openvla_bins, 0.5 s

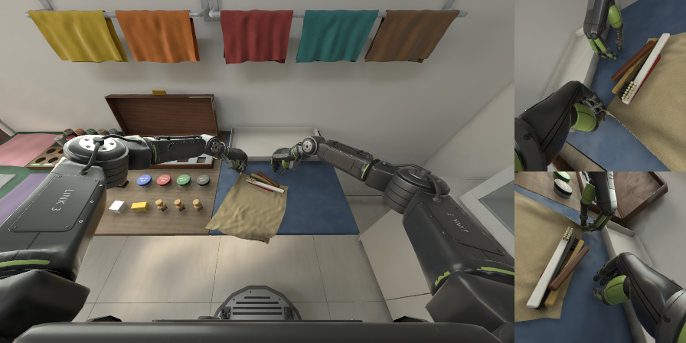R 95 -6 772, -4 63 77, -81 -47 35, 10, tips 14 35 124, 22 60 127, 3 59 126, -13 61 123, -29 62 111. L -78 -3 770, -1 65 76, -77 48 -42, 0, tips 16 -44 121, 20 -55 125, 4 -53 123, -12 -51 121, -27 -53 109. Base. Head 0 49. Camera 1404, 0 -66 -75

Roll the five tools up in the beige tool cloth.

101 133 127 129 118 119 153 128 120 128 127 135 127 129 136 127 129 135 127 130 138 127 128 128 128 128 128 128 0 128 128 128 128 128 128 128 128 128 128 128 128 128 128 128 128 128 128 128 128
